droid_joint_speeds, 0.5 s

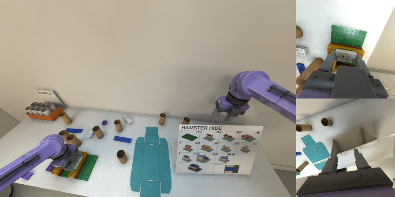R joints 127 80 68 116 -34 -125 -85, 421 -357 308, 0 0 -100, -26 -97 0, 51. L joints 120 106 38 129 -83 -93 -41, 327 394 73, 0 0 -100, -99 16 0, 62. Torso joints 795. Base. Camera 134 -2 717, 73 -2 -68, -3 -100 0

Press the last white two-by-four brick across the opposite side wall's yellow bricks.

[0.00, -0.01, 0.00, -0.01, 0.00, 0.01, 0.00, 0.45, 0.00, -0.05, -0.06, -0.04, -0.05, 0.09, -0.03, 0.44, 0.000, 0.000, 0.000, 0.000]
